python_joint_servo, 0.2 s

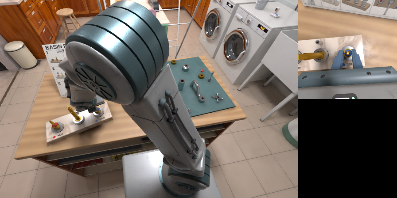R joints -62 20 -15 125 -43 16 74, 421 331 115, 46 11 -88, 25 -97 1, 21. Torso joints 539. Base. Camera -4 138 682, 58 -11 -80, -19 -98 0
arm.servo_j([-1.089, 0.354, -0.254, 2.175, -0.747, 0.288, 1.298])
arm.gripper.move(0.021)
torso.move(0.539)
base.move(0.000, 0.000, 0.000)

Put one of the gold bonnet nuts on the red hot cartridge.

arm.servo_j([-0.977, 0.267, -0.162, 2.165, -0.641, 0.366, 1.137])
